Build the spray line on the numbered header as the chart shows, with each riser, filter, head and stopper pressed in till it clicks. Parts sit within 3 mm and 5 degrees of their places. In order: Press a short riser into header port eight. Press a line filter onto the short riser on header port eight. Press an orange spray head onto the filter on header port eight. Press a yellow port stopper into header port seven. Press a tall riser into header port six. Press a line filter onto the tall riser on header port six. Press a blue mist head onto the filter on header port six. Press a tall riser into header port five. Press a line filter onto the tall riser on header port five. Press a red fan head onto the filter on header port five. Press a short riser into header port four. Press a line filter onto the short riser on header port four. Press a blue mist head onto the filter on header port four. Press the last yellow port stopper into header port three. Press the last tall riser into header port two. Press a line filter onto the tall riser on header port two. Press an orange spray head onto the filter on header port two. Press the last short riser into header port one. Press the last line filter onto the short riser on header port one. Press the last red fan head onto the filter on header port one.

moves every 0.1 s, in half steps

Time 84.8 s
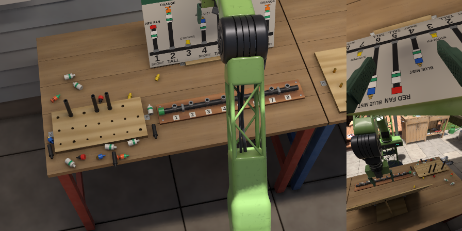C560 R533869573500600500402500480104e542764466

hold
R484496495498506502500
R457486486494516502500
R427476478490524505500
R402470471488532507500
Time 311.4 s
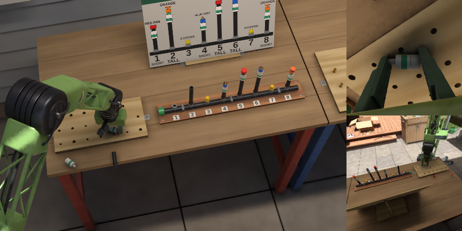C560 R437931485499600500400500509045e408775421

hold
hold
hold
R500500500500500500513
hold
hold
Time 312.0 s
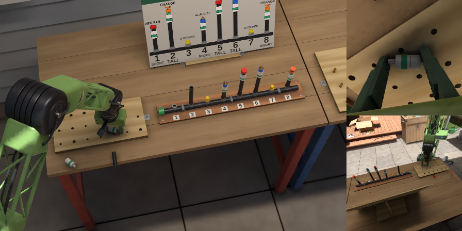C560 R436931484500600500400500509056e408775421

hold
R502490500
R500468500
R496450494498496500479
R487444487494490498500
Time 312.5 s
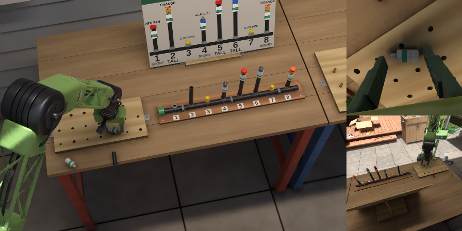C560 R436925484500600499400500508055e407771418

R473454473490480495500
R454470458484466491500
R441486449477456489500
R435500445475454489500
R435508443473454489500
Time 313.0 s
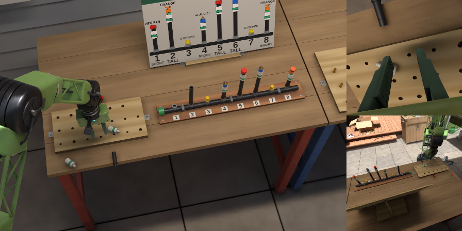C560 R423918472510598485403506475037e394763416

R435514443473452489500
R435516443473452489500
R435516445475454489500
R439518449477456489500
R448518455478460491500
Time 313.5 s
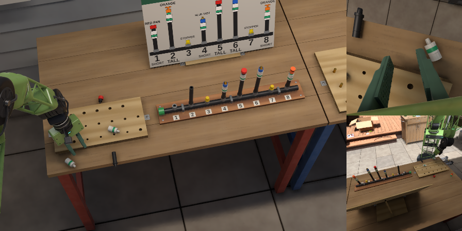C560 R406922457530591472425505434037e376763420

R458512464482468493500
R467510474486476495500
R479506481492484496500
R492504492
R498500498498500500500
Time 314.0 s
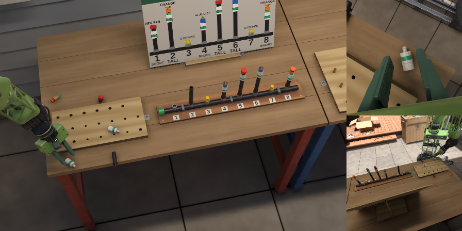C560 R398924451540586470440500420037e367764423

hold
hold
R500518500500500500494
R500538500
R500546502
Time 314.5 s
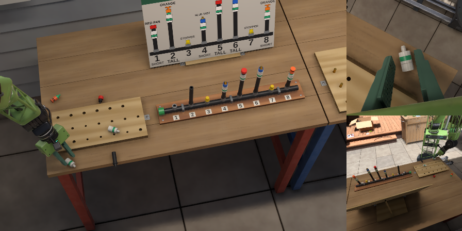C560 R398929451540586469440499420031e368767426

R500540500502500500500
R500528500
R500514500
R500506500
hold
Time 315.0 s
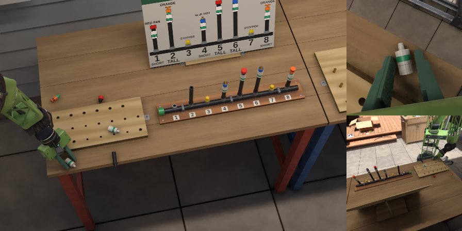C560 R398935451540586470440500420031e368772430

hold
R500500500500500500469
R500500500
hold
hold
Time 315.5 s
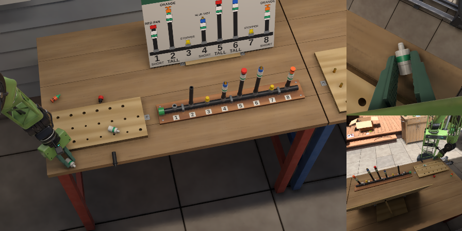C560 R398935451540586470440500420020e368772430

hold
hold
R500498500
R500488500
R500474500
R500452500
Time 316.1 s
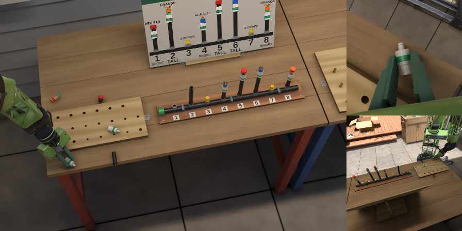C560 R398932451540586470440500420020e368770428

R500440500
R500458498
hold
hold
R500500500
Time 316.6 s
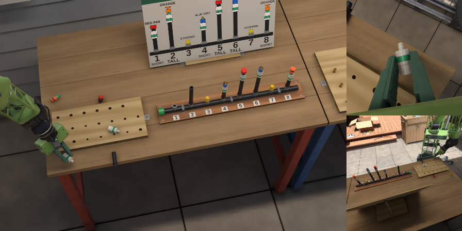C560 R398924451540586469440500420020e367764422

hold
hold
R523492515510508503500
R550482529520516505500
R574472542528524507500
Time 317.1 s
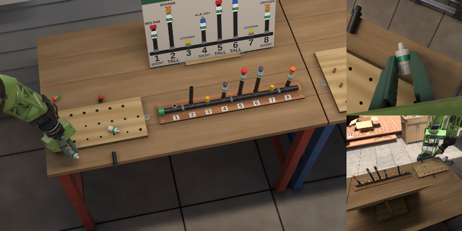C560 R406921455536590475433506426020e372762420

R587466554536528508500
R597464557540530508500
R599462561542530508500
R601462563544532506500
R603458561544532506500
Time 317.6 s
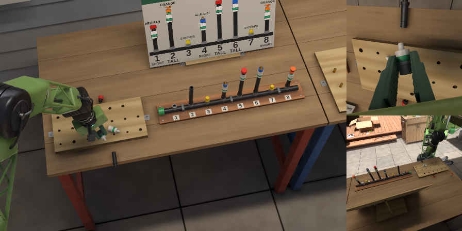C560 R433911471525597502414524455020e392756408

R605460561544532506500
R605460561544532506500
R605458561544532506500
R607456561546532504500
R609456560546534504500
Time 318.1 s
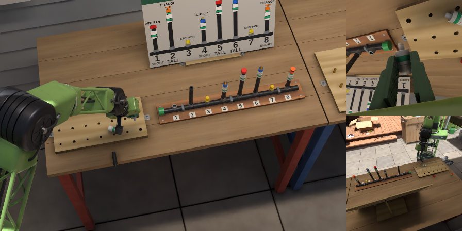C560 R462899488526590534404529496020e407755400

R609456560546534504500
R611456558546534502500
R611456558546534502500
R611458558546534504500
R611460556548534502500
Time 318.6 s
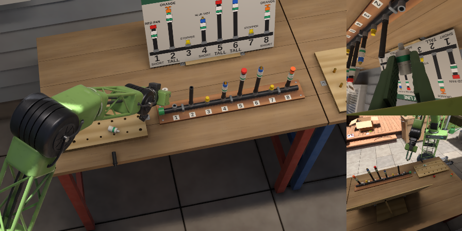C560 R492888505538572558409518537020e420760399

R607464551546534502500
R601472547542532500500
R582490538536526500500
R557508527528520501500
R529524515516512499500
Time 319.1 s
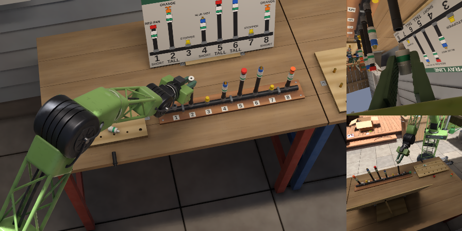C560 R514884515553552567421500562020e431771404

R508534506
R500526502
hold
hold
hold
hold
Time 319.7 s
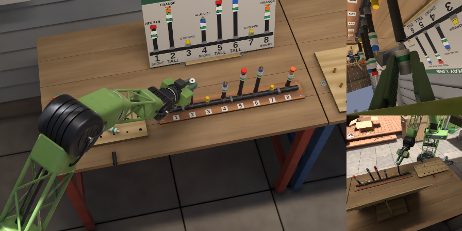C560 R514889515554551567422500562020e432774406

hold
R498502500
R498506500500500498500
R498510500
R500510500
R500510500
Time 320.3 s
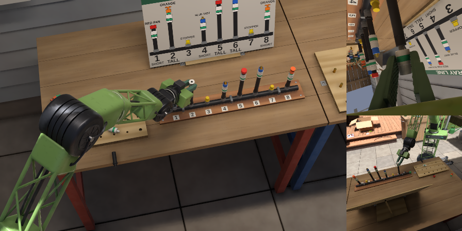C560 R514890515554550567422500562020e432775407

R500512500
R500514500
R500512500
R500516500
R500520500
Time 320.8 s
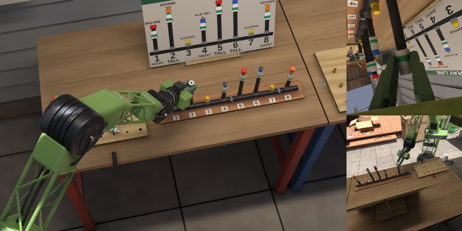C560 R514892515554549568422500562020e433776408

R502524500
R502528500
R502502502500500500500
R502504500498500502500
hold
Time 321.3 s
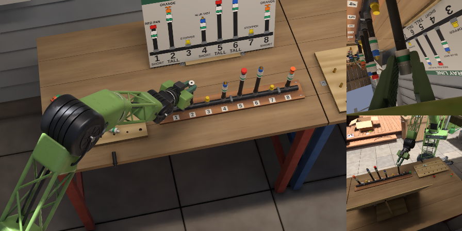C560 R514892515554549568422500562020e433776408

hold
hold
hold
R500500500
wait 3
R500500500500500500517
hold
hold
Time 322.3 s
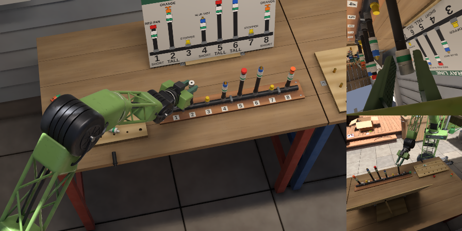C560 R514892515554549568422500562035e433776408

hold
hold
R491494488
R481484473498500500496
R466476466496498498500
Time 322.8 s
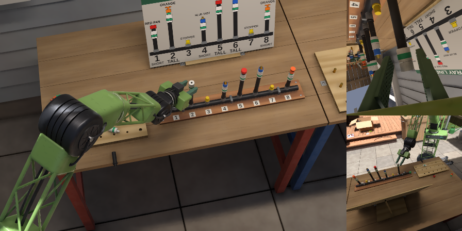C560 R512890512554550568422501562035e432773406

R454478468494492496500
R437488479485482489500
R421498490477470481500
R410510503473464477500
R412516509473462475500
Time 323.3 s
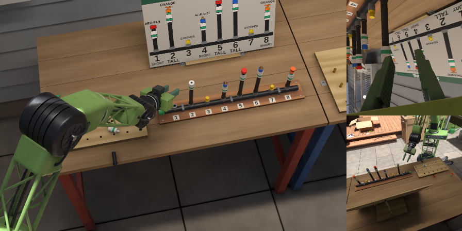C560 R493888508547554570412520543033e423764402

R413520515473460473500
R415524516473458473500
R415524516473458475500
R415526516473460475500
R415526516473458475500
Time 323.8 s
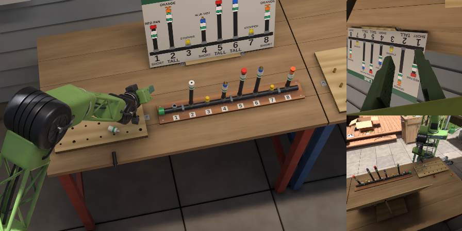C560 R469894512534562571413549499033e414763406

R415526516473458475500
R417526516475458475500
R417528516475458475500
R417528514475458475500
R417526514475458477500
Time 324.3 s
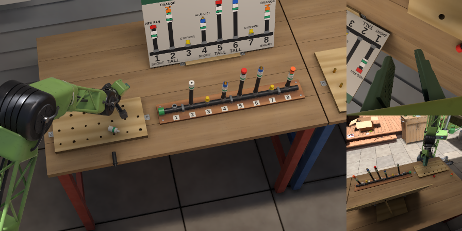C560 R446902516523572565437562453033e403763412

R417528514475458477500
R417528514475456475500
R417528512475456477500
R418528510475458477500
R430526510479464479500
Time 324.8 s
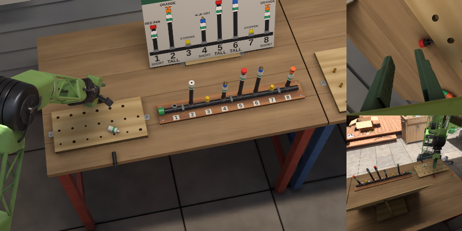C560 R423909519515583554478556420033e392765418

R442520507483470483500
R452516504485474487500
R450516505485474487500
R436522507481466485500
R424526510477458481500
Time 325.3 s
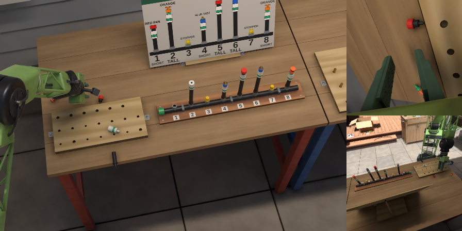C560 R407915521514588545512543411033e382768423

R420528510477456479500
R420528508477456477500
R422524510477456477500
R424524510475456479500
R432524508477460481500
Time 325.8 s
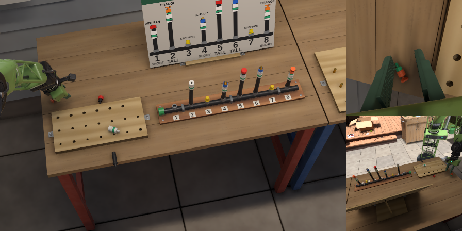C560 R385922524517594530556516418033e367774431

R440520507481466485500
R454514504487474489500
R470510502491482490500
R484504501494490494500
hold
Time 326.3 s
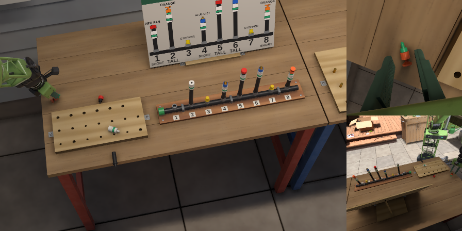C560 R374925525522595523573499432033e358778435

hold
hold
R500518502502502502494
R500536502
R500544502
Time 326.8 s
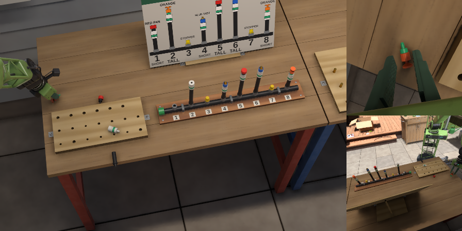C560 R374929525521595523573501431027e358780437

R500540500
R500530500
R500516500
R500504500
R500502500
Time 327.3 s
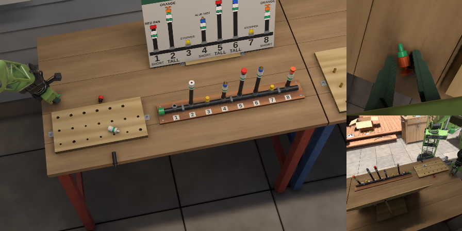C560 R374936525521595523573501432027e358784440

R500502500500500500473
hold
hold
hold
R500498500
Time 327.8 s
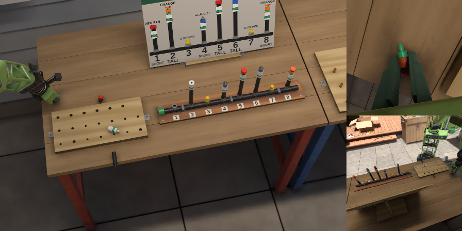C560 R374936525521595523573501432015e358784440

R500488500
R500474500
R500452500
R500440500
R500456500
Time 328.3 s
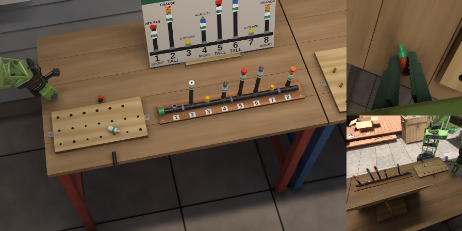C560 R374927525521595523573501432015e358778435

hold
hold
hold
hold
hold
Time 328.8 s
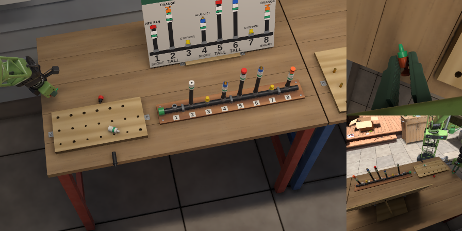C560 R374925525521595523573501432015e358777435

R518492501506510506500
R540482502513522511500
R560474503519530517500
R568472504525536523500
R576468504527540525500
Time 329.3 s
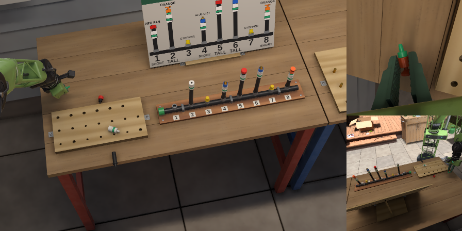C560 R389919526514593534551523417015e368773431

R580464504529542523500
R580466502527544523500
R582464502529544523500
R582464504529542521500
R580466502529542521500
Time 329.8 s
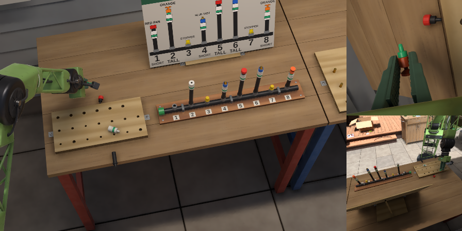C560 R411909527514584553507553415015e383767423

R582466502529544521500
R584464500529544521500
R584464500529542519500
R584464500529542519500
R582464498529544519500
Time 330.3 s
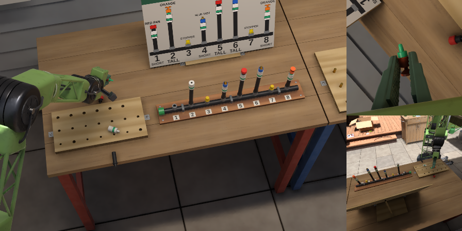C560 R434899527524570567463570439015e394765417

R582466496529544519500
R582468496531544516500
R584468494531544516500
R580468494531544518500
R582468492531544518500
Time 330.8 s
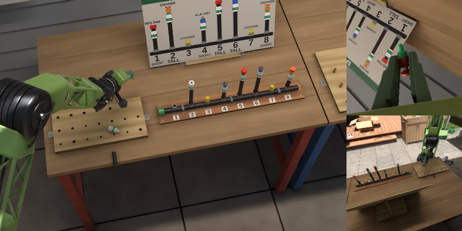C560 R457890526542556572433572483015e401764414

R582470490529544517500
R580468490531544516500
R579468488531544516500
R579470488531542516500
R579470486533542516500
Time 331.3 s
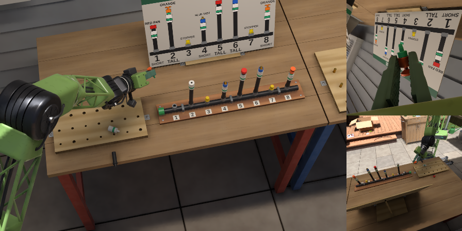C560 R479881523562544565425557533015e407766413

R579470484533542516500
R577474482533542516500
R577476482533542516500
R575480482533542516500
R573482480535542516500
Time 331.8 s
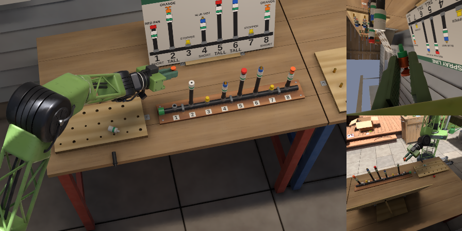C560 R501875518578538549440527575015e413769413

R569484480535540516500
R565490481531536514500
R553504483525530511500
R537518488520524509500
R520526493
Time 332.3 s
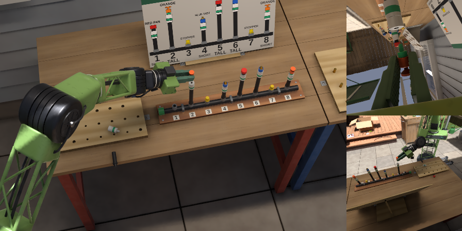C560 R515875514586537535462501592015e418775416

R506532496
R500522500500500500500
hold
hold
R500500498
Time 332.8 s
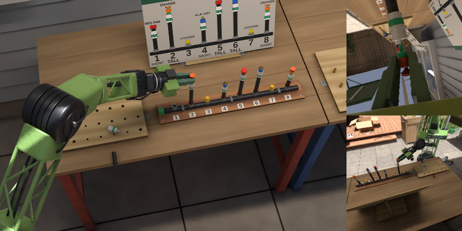C560 R516879513586537535463500593015e420777417

hold
R498502500502500498500
R498504500
R498508500500500498500
R500510500
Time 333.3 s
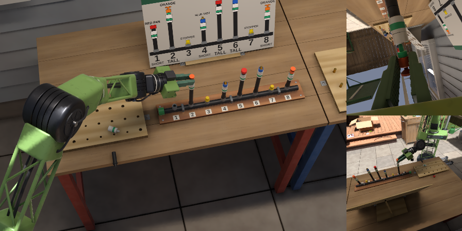C560 R515880513587536535463500593015e420778418

R500512502
R500516500
R500520502
R500526502
R502502502500500500500
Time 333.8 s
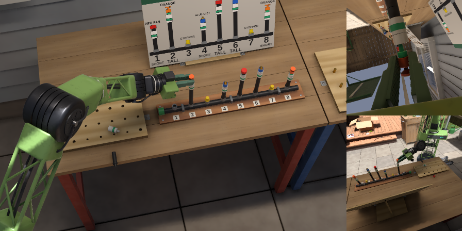C560 R515880513588533535463500593015e420779419

R502504502498500502500
R500504500498500504500
hold
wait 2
R500500502
R500498502
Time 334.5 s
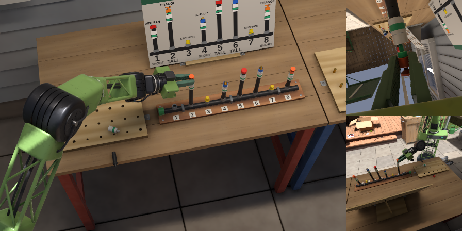C560 R515880513587535535463500593015e420778418

R500494500500500502500
R500492500
R500494500
hold
hold
hold
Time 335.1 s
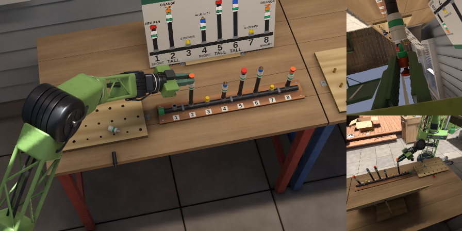C560 R515879513587536535463500593015e419777418

R502504502498500500500
R502506502
R502508502
R500510500
R500512500
